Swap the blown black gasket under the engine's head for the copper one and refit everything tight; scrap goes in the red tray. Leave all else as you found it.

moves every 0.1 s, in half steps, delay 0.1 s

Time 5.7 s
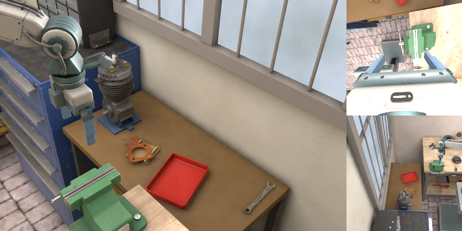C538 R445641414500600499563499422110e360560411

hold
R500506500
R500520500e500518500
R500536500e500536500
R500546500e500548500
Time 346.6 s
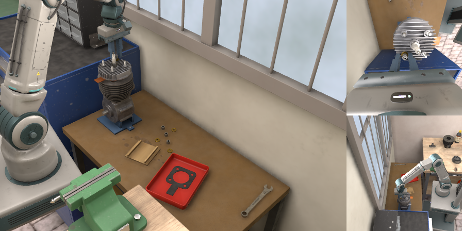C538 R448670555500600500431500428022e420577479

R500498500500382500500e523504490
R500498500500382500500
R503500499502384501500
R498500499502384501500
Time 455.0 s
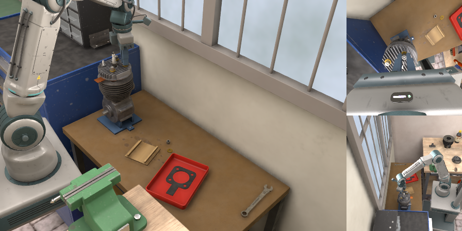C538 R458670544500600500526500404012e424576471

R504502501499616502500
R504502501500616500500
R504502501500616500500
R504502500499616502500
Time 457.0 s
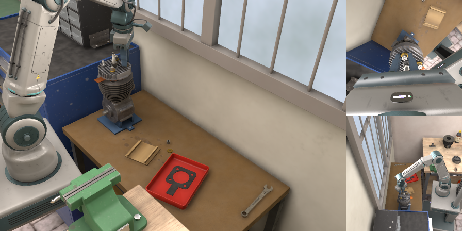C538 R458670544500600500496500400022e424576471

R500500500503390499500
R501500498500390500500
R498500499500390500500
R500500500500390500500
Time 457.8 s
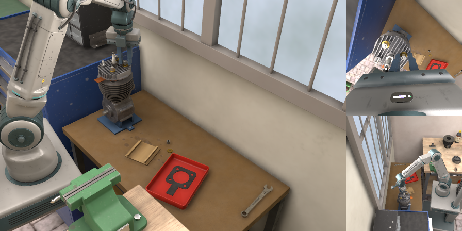C538 R458670544500600500599500485022e432578467

R500500500500390500500
R500500500501390498500
R501500498503390499500e541518482
R501500498502390501500
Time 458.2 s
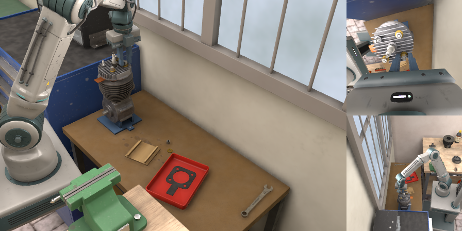C538 R458670544500600500575500566022e438581464

R500500500500390500500
R499500502501390498500
R498500499501390498500
R501500498500390500500
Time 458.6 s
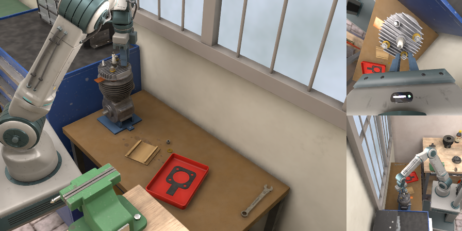C538 R458670545500600500507500600022e447585461

R501500498500390500500
R500500500500398500500
R500500500500432500500
hold
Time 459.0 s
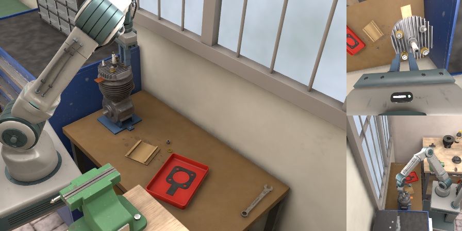C538 R458670544500600500436500577022e456592458

hold
R498500499500500500478
hold
hold
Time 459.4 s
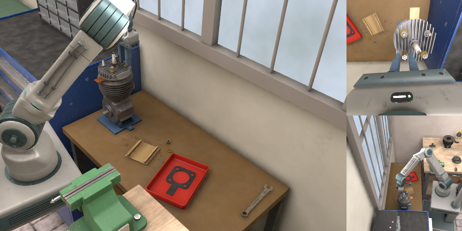C538 R458670544500600500427500569013e458593458

hold
R501500498500502500500
hold
hold
R501500498500542500500e487488501
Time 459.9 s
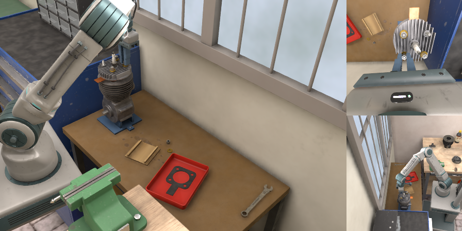C538 R458670545500600500428500569012e458593458

R501500498500586500500
R501500498500610500500
R501500498500612500500
R500500500499612502500
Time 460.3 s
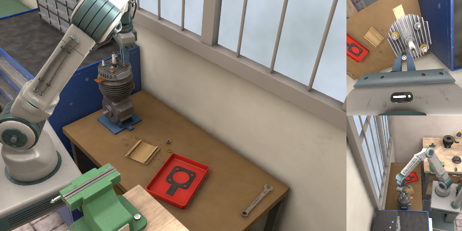C538 R458670544500600500467500594012e452589459

R500500500499612502500
R502500501499610502500e459478516
R502502501499610502500
R502502501499610502500
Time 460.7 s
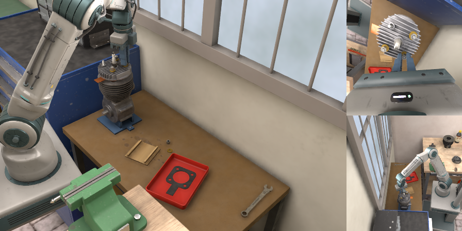C538 R458670544500600500543499590012e442583462

R502502501497610501500
R502502501497610501500e471490514
R502502501499610502500
R502502501499612502500
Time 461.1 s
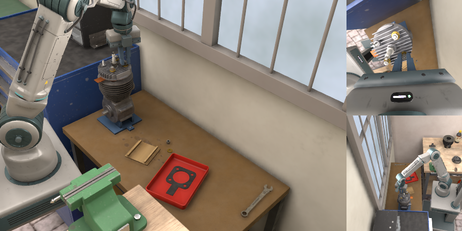C538 R458670544500600500594500534012e435579466

R502502501499610502500
R502502501499610502500
R502502501499610502500
R504502501499610502500
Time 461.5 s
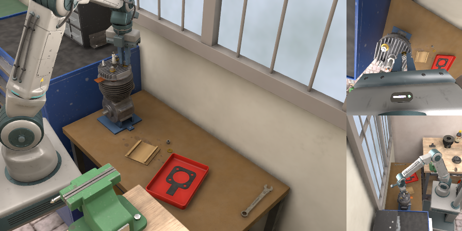C538 R458670544500600501595500468012e429577468

R504502501499610502500e490498509
R504502501499610502500
R504502501499610502500
R504502501499610502500
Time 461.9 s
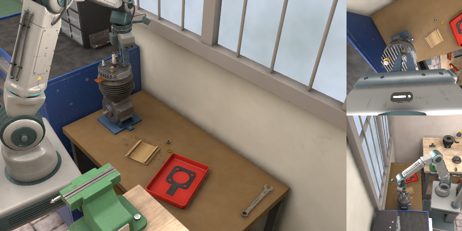C538 R458670544501600500536500407012e425576470

R504502501499610502500
R504502501499610502500
R504502501500612500500
R504502501500612500500
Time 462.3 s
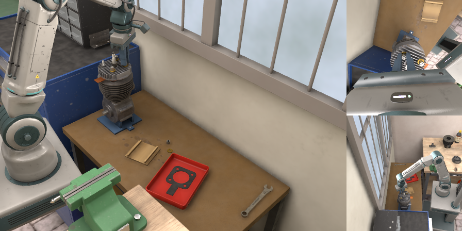C538 R458670544500600500460500408012e422576472

R504502501500610500500
R504502501499610502500
R504502501499602502510
R504502500500566500500
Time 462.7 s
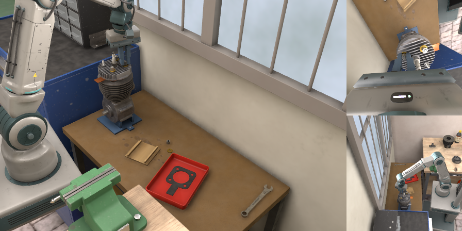C538 R458670544500600500407500463012e419576474

R503502499500528500500
R498500499
R500500500500492500500e508502497
R500500500500456500500e513502494
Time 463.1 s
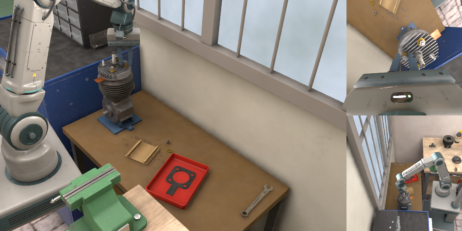C538 R458671544500600500400500493022e418575474

R500500500500416500500
R498498499500394500500
R500500500501390498500
R500500500501390498500
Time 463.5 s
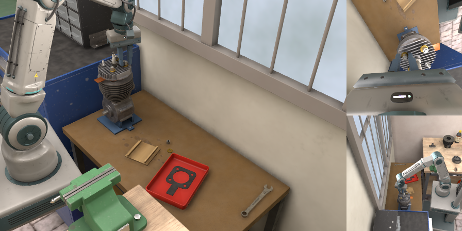C538 R458671544500600500415500447022e421576473

R500500500500388500500
R500500500500388500500
R500500500500390500500
R500500500500390500500
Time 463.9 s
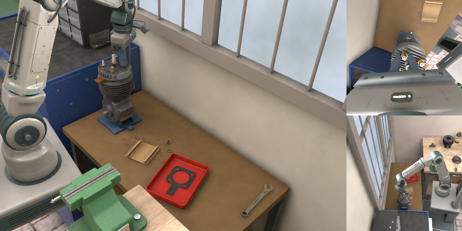C538 R458670544500600500477500403022e423576472

R500500500500390500500e521504489
R500500500503390499500
R501500498503390499500
R498500499500388500500
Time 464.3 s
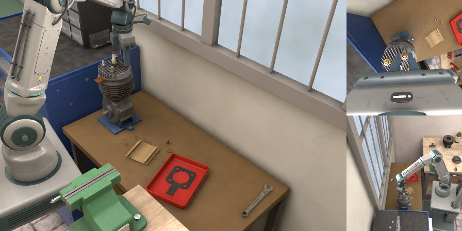C538 R458671544500600500552500414022e426577470

R500500500500388500500
R500500500500390500500e527508487
R501500498501390498500
R500500500501390498500
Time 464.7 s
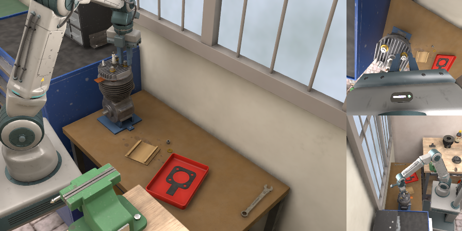C538 R458671544500600500594500467022e430578468

R500500500501390498500
R500500500500390500500
R500500500500388500500e541516484
R500500500500388500500
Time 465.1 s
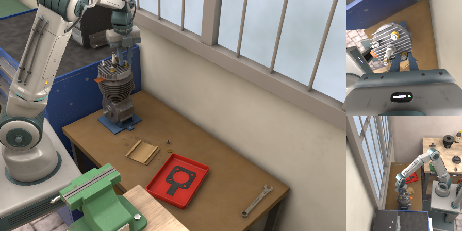C538 R458671544501600500591499542022e436580465

R500500500501390498500
R500500500501390498500
R500500500500390500500
R501500498500390500500e552534482
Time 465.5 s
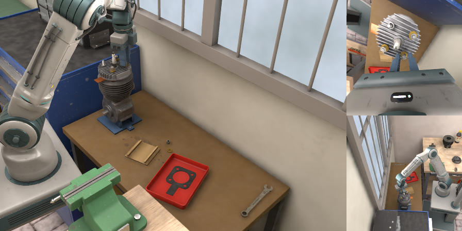C538 R458671544501600500525500597022e444584462

R501500498502390501500
R499500497502390501500
R500498500500396500500
R499500502500432500500
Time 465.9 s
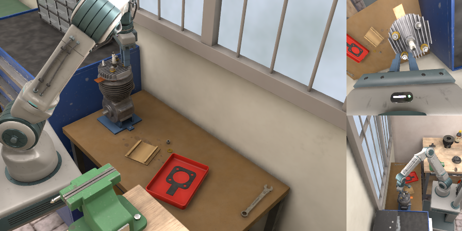C538 R458671544500600500450500586022e455591459

hold
hold
R501500498500500500478
hold
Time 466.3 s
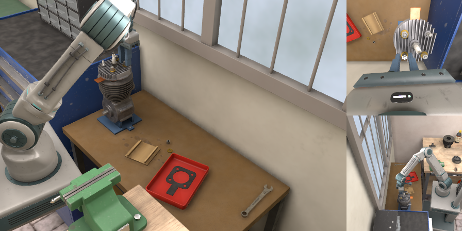C538 R458671544500600500426500568022e459594458

hold
R501500498
hold
hold
R501500498500544500500
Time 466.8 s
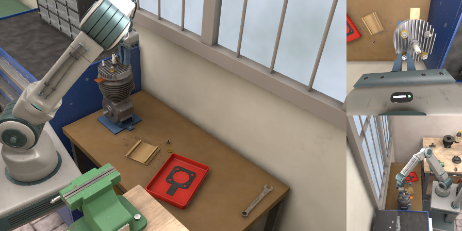C538 R458671545500600500426500567012e458594458

R501500498500588500500
R501500498498610499500
R501500498497612501500
R500500500497612501500e456470515
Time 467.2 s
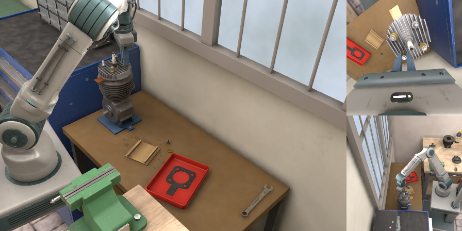C538 R458671544500600500474500597012e452589459

R502502501498612499500
R502502501500612500500
R502502501500612500500
R502502501498610499500
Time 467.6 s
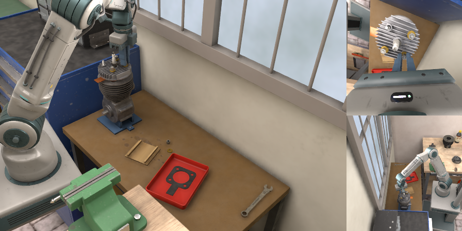C538 R458671544500600501551500586012e443583463

R502502501497610501500
R502502501499610502500e472490513
R502502501500610500500
R502502501499610502500
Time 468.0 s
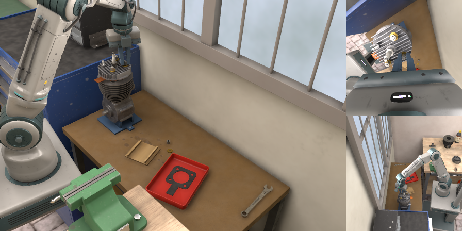C538 R458671544500600500597500526012e435579466

R502502501499612502500
R502502501499612502500
R502502501499610502500
R502502501499610502500
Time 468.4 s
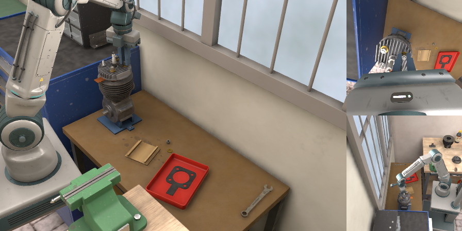C538 R458671544500600501591500459012e429577468

R504502501499610502500
R504502501499610502500e492498510
R504502501499610502500
R504502501499612502500
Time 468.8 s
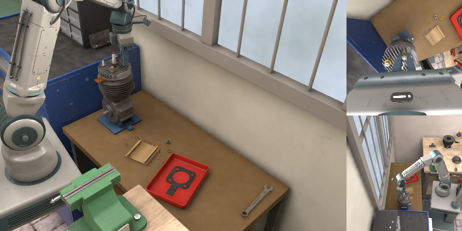C538 R458671544501600500536500407012e425576470

R504502501499612502500
R504502501499610502500
R504502501500610500500
R504502501500610500500
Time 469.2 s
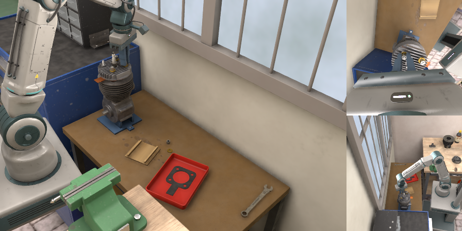C538 R458671544500600500451500413012e422576472

R504502501500610500500
R504502501499610502500
R504502501499604502510
R504502501500568500500
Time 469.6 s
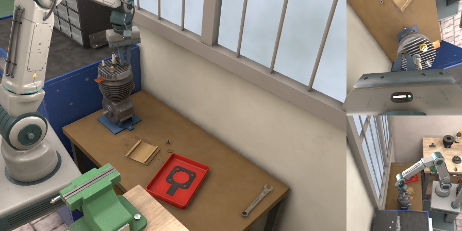C538 R458671544500600500407500463012e419576474

R502502501500528500500
hold
R498500499500492500500e508502495
R500500500500452500500
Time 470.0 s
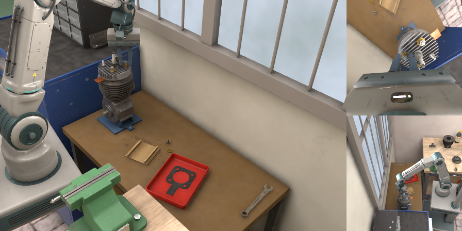C538 R458671544500600500400500493022e418576475

R503500499500410500500
R500500500500388500500
R500500500501384498500
R500500500501382498500
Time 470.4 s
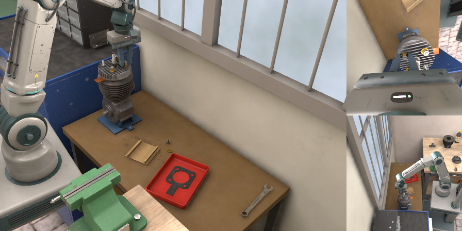C538 R458671544500600500417500445022e421576473

R498500499500382500500
R498500499500382500500
R500500500500384500500
R500500500503384499500e520504488
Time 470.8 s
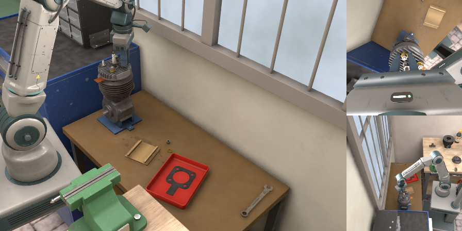C538 R458671544500600500495500400022e423576472

R500500500502382501500
R501500498500382500500
R500500500501382498500
R500500500501384498500
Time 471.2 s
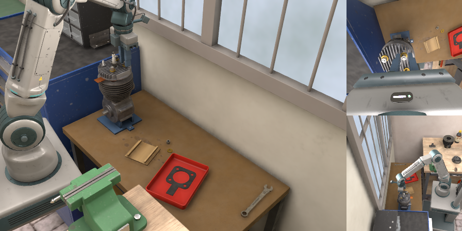C538 R458671544500600500570500429022e427577470

R501498498501384498500e527506487
R500498500500382500500
R500500500500382500500
R500500500500384500500
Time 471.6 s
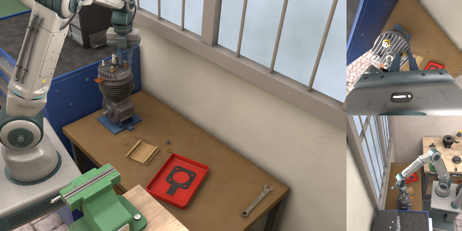C538 R458671544500600500600500503022e432578467

R500500500501384498500
R500500500501382498500
R500500500500382500500e543520483
R501500498500384500500
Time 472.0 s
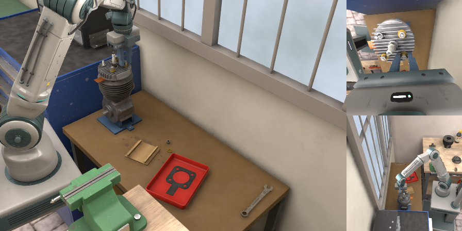C538 R458671544501600500565500576022e438581465

R501500498502384501500
R498500499502382501500
R500500500501382498500
R502500501501384498500e555538485
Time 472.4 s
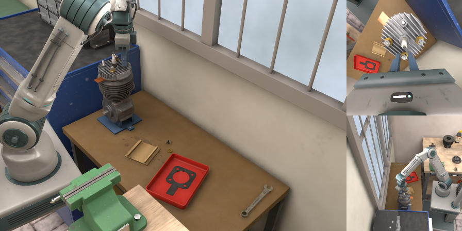C538 R458671544500600500489500599022e447586461

R500500500500392500500
R501500498500430500500
R500500500500470500500
hold
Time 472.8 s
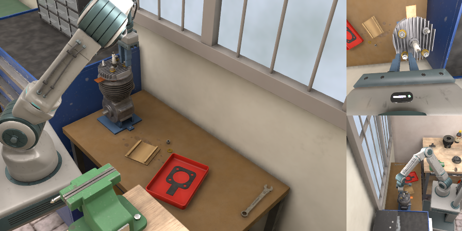C538 R458671544500600500433500574022e457592459

R500500500500500500478
hold
hold
hold
hold
